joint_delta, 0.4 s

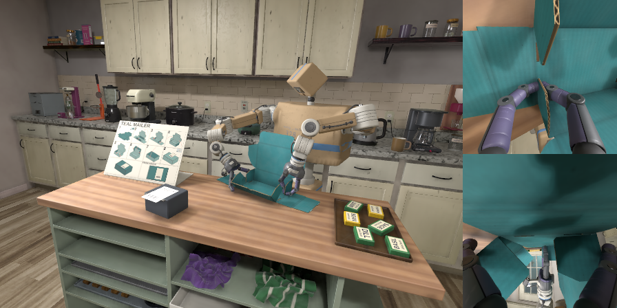R joints 77 30 -82 67 -57 33 -48, 468 -89 12, -8 79 -61, -100 -3 8, 126, tips 0 -102 126, 0 104 128. L joints 107 16 -113 85 -58 22 -106, 436 101 20, -4 -26 -97, 1 -97 26, 0, tips 0 6 144, 0 -7 145. Torso joints 450. Base. Camera 1370 551 468, -74 -61 -27, -64 77 3

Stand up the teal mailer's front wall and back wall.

R500519517538498482519500t500505504i500499501 L496503500506503493502500t500471480i500536476 B500500500
